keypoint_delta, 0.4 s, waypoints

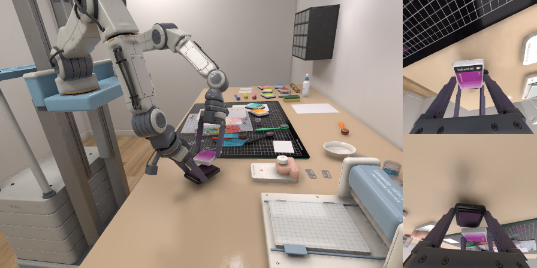R -52 386 587, 36 87 35, -69 0 72, 71. L -7 354 668, -22 88 -41, 88 -1 -48, 67. Camera 420, -3 39 92, 100 8 0

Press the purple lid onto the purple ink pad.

R491517535489500525489500496 L486501497465500506499499521
